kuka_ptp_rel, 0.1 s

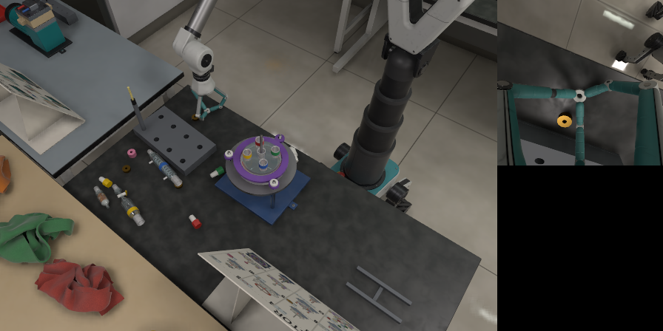R joints 62 67 -102 72 -90 50 96, 448 -486 -19, 0 -1 -100, -1 100 -1, 17, tips 0 -14 166, 14 7 167, -13 7 166. Torso joints 445. Base. Camera 1001 399 1130, -37 -43 -82, -74 67 -2

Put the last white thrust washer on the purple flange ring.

PTP_REL {A1 0.56, A2 0.51, A3 0.13, A4 0.95, A5 -0.41, A6 0.71, A7 0.01}
GRIP(2.2)
